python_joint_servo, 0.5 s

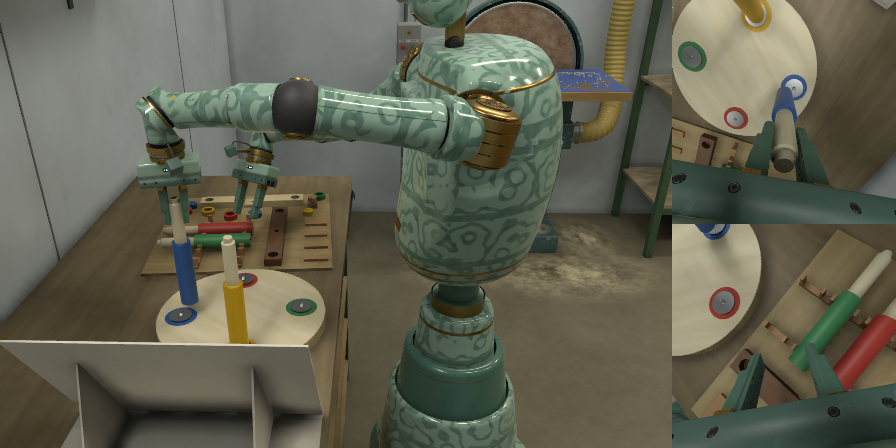R joints 41 41 -43 106 86 -89 22, 496 -170 121, 29 40 -87, 75 -65 -5, 47. L joints 108 7 -119 49 147 -96 161, 602 111 248, -1 1 -100, 99 10 -1, 23. Torso joints 394. Base. Camera 359 1213 769, -5 -89 -45, -100 7 -2
right.servo_j([0.719, 0.717, -0.744, 1.849, 1.504, -1.560, 0.380])
right.gripper.move(0.047)
left.servo_j([1.887, 0.125, -2.069, 0.853, 2.571, -1.684, 2.807])
left.gripper.move(0.023)
torso.move(0.394)
base.move(0.000, 0.000, 0.000)

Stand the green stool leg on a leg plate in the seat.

right.servo_j([1.130, 0.411, -1.030, 1.234, 1.700, -2.036, 1.107])
left.servo_j([1.862, 0.090, -2.094, 0.701, 2.613, -1.727, 2.929])
left.gripper.move(0.013)
torso.move(0.392)
